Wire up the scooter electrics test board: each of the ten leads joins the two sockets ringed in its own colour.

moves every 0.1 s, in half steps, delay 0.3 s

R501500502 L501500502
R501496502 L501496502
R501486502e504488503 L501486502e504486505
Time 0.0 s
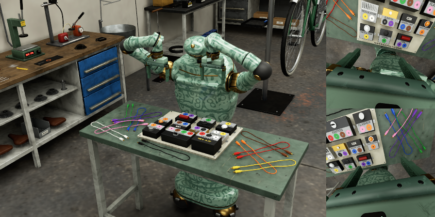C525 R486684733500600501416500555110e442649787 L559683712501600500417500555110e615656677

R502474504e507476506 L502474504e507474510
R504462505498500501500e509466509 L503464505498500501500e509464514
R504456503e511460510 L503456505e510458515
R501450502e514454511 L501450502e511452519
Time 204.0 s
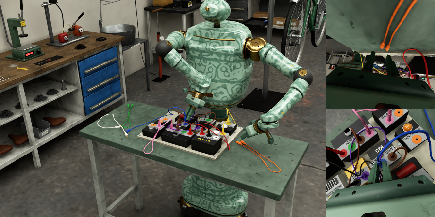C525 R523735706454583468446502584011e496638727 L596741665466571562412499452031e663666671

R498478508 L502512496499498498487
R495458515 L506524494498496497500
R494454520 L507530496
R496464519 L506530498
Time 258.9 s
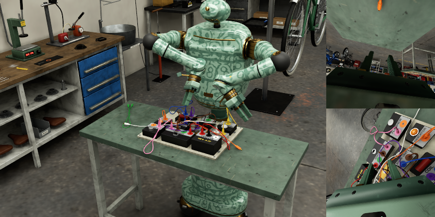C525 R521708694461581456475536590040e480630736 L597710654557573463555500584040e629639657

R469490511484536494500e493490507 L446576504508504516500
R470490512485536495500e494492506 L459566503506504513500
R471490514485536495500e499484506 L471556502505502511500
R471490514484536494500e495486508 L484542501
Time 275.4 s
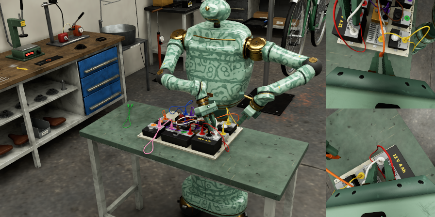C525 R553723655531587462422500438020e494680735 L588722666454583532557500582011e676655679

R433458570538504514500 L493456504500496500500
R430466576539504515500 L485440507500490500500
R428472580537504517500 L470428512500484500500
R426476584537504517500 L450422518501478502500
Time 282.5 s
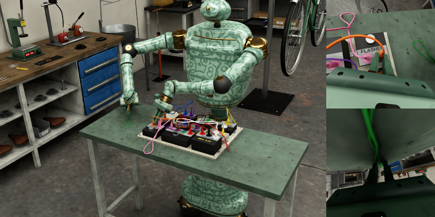C525 R435749788486566574402500481016e444660798 L479737705452582469446500584011e567677688

R494510528 L502498499
R495510525
hold
R496512517
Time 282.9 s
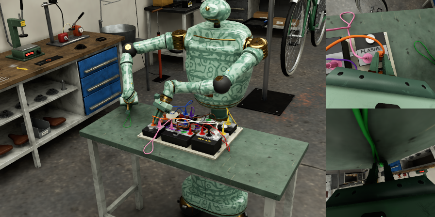C525 R435749791486566574402500482017e443660800 L479737705452583470446500584011e567677688

R496512517501500502483
hold
hold
hold
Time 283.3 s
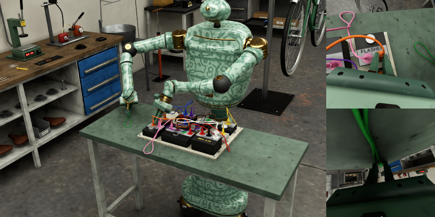C525 R435749792487566574402501482013e443660801 L479737705453583470446500584011e567676688

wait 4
R493510512 L502498499499500498510
L502498499499500498509
L501498502
hold
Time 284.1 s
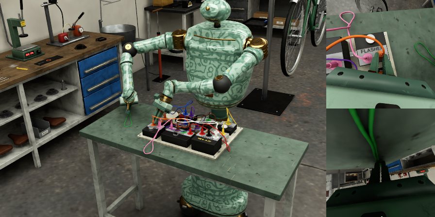C525 R435749792487565574402501482006e444660801 L479737705453583470446500584011e567676688

R495508510498498501518 L502492503
R495502510 L509480506
R501490509500500500500 L522464505
R504476502 L536450500501504497500
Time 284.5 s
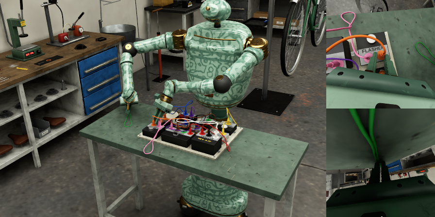C525 R435749792487566574402501482006e444660801 L480737705453583470446500584020e567676687

R503458491497498499500 L555442493501508494520
R505446482493496497500 L570438483500514493500
R506442480485492495516 L582440475502516492500
R509446480476486489500 L589444471502518489500e570452438
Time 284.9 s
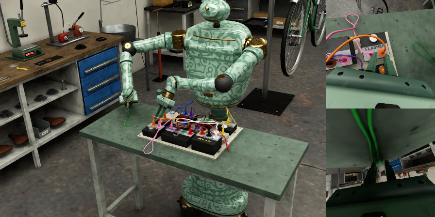C525 R434747793487566574402500482024e443658803 L484730705453583470447501585020e570673683

R509448480471484485500 L591450467502520489500e577454443
R509448480471484485500 L590456463501520490500e583458448
R510448479471484485500 L593462459501518490500e590464456
R510448479470484486500 L596464457501518487500
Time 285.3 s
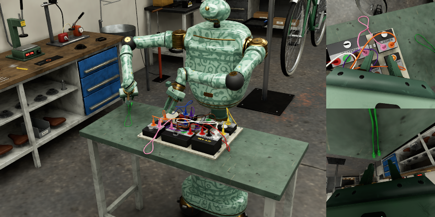C525 R435735789485574565403503476040e443651812 L500718700455586476457502590040e583665670

R513448480470484486500 L598466456501518487500
R514448481470484486500 L598470456502520489500
R513448480471484485500 L595472452501520490500
R515448479471484485500 L595474452501518490500
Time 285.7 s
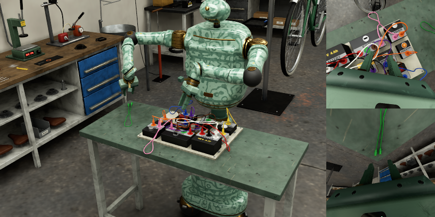C525 R437724784488588546407506463040e447648826 L520709692459589483470504595040e602657660

R516446480470484486500 L597476451502518489500
R520446483470484486500 L597478451502518489500
R520446483471484485500 L599480450500520488500
R521446481471482485500 L601482449500520488500
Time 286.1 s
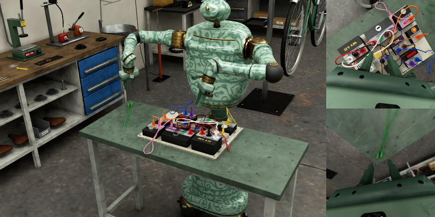C525 R440713780493597524413506451040e452648838 L540703682463592489484505599040e626652657

R522456483471484485500 L598486449501518490500
R523470485472486487500e521520525 L599488447502518489500
R518484488482490490500e514520517 L601490449502518489500
R510494493492496495500 L601492449501518490500
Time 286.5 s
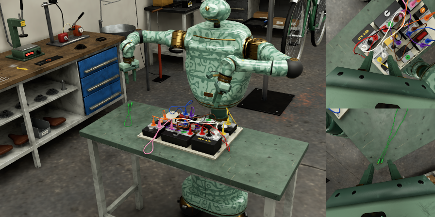C525 R444702776502600502420503440040e457651846 L560699672469595495498505600040e648649661

L598496449500518488500
R500502500500500500500 L597500451500518488500
L592502455501518490500
L581504459502516492500
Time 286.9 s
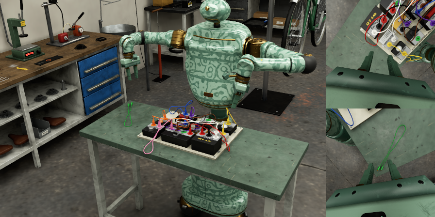C525 R448697773509599488425499434040e460654849 L581696661475597500512503599040e667647671

L568506465502512492500
L556508473500510493500
L537506483
L517502494
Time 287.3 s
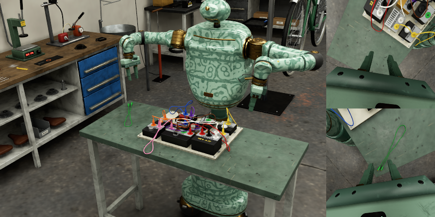C525 R448698773509599488425499434040e460654849 L600697652482598504525501597040e676647678

L504500500499500498500
hold
hold
hold
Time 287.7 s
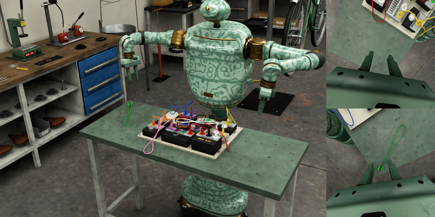C525 R448698773509599488425499434040e460654849 L608698648485599505530500596040e679647681

hold
R501500502
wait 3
R495516510513506501500 L485490510503506505486
R489532519528514503500 L468486523507510510500
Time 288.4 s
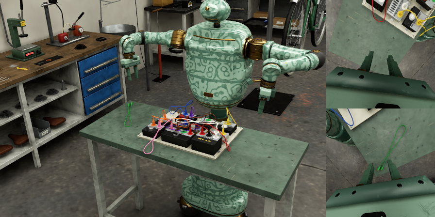C525 R448698773509599488425499434040e460654849 L608698648486599504530500596040e679647681

R485538521535518506500 L447504536508514516500
R485538521536518508500 L434530545510518520500
R486538523534516509500 L429552548512522523500
R488536522533516510500 L429566548512522526500
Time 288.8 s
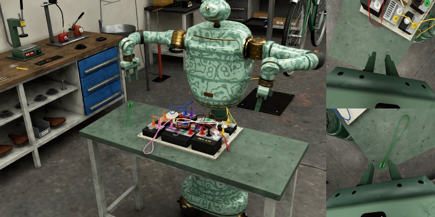C525 R446702776508600501421507439040e458652847 L604696651481598508534499594026e678647681

R487536520532516513500 L433576548512522526500
R487536520533516514500 L438582545512522526500
R487534520533514514500 L448582538512522526500
R487534520533514514500 L457582533511520521500e472534482
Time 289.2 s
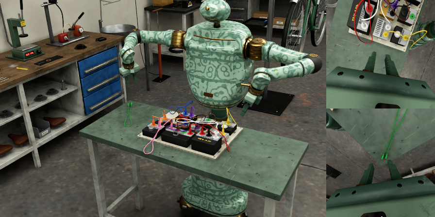C525 R444710781503597525413515452040e453649839 L589708662467592521549497587026e675650677

R489534519533514514500 L468572523507512515500e470530484
R489534519531514515500 L478560517504506509500
R489534519531514518500 L488546510
R489534519531512518500 L494530506
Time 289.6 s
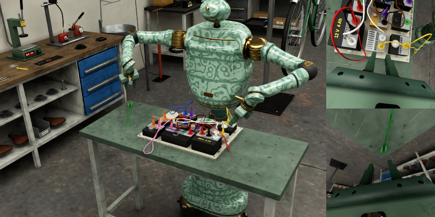C525 R441718785497588548407515466040e448647829 L578725670457584535561498579026e669658673

R489534517532512520500 L498516504
R490534514530510521500e490512430 L499508503
R492536513526508519500
R493536512521506515500 L500500500
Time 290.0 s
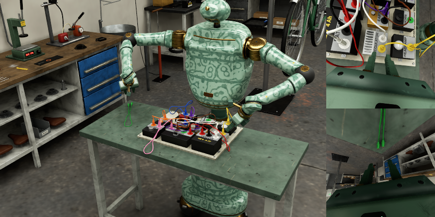C525 R438725789492573568403510478040e444648816 L576734672455582537563499578026e665662671

R495534508513504508500
R496528505
R499518503
R501508502
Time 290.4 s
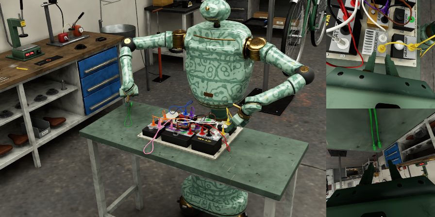C525 R437733791488558581401501485040e443652803 L575734672455582536563500578026e665663671

hold
hold
hold
R493512500500502500490 L496508505500500500496
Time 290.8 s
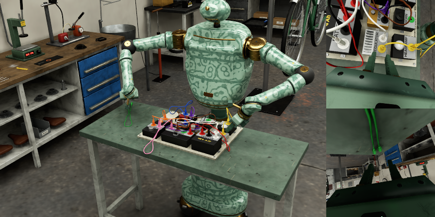C525 R436737792488557581401500485040e443655801 L575734672455582536563500578026e665663671

R486526500500506500500 L490516511
R484536501500506500500 L483518518
R486536500500504500500 L479516523
R491532501500504500500 L483512521
R496524500498502501500 L489508512500500500478
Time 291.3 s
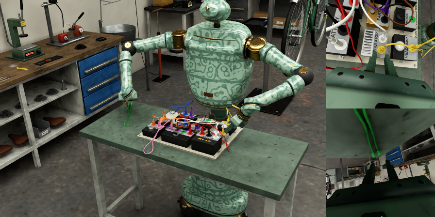C525 R434740792490557581401500488030e443657799 L574737673455582536563499578022e664664671

R498522501 L494504506
R500522500
R503514501
R504506502
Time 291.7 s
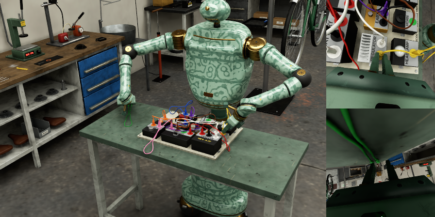C525 R433747792491557581401500490030e444662797 L571739677455582536563499578010e661666670

R509506506
R514506510
R515504512
R511504514500500500493
